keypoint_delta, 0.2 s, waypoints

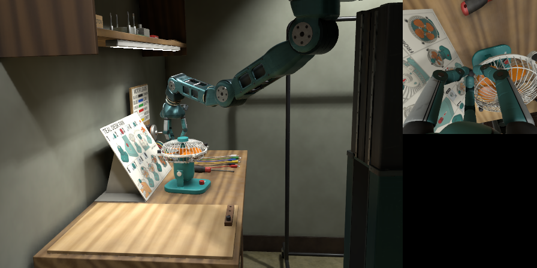R -121 323 1567, 0 100 0, 47 0 -88, 11, tips 0 -11 152, 14 8 153, -13 7 153. Base. Camera 495, -1 19 98, 100 3 0

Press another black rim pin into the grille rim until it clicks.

R496500499506499491496499510t500502499i494498498m506497497 B500500500
